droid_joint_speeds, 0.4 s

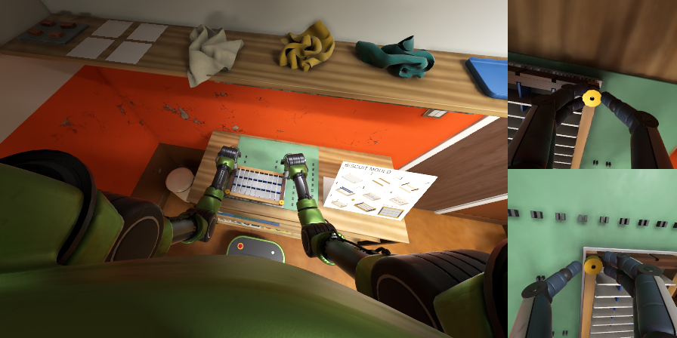R joints -15 10 75 -5 -50 -172, 561 -98 887, -8 -1 -100, -98 -15 9, 31, tips 0 -25 145, 12 24 147, -12 24 147. L joints -2 6 79 -7 -46 -170, 567 212 884, -1 1 -100, 100 9 0, 18, tips 0 19 145, 12 -14 146, -12 -16 146. Torso joints 803. Base. Camera 97 11 1789, 45 8 -89, 18 -98 0

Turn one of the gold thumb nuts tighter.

[-0.02, 0.01, -0.01, -0.14, -0.02, 0.25, 0.83, 0.000, 0.014, 0.001, 0.000, -0.014, 0.000, 0.000, -0.014, 0.000, -0.02, 0.00, 0.01, -0.16, -0.02, 0.28, 0.97, 0.000, 0.039, 0.016, 0.000, -0.023, 0.011, 0.000, -0.032, 0.013, 0.000, 0.000, 0.000, 0.000]
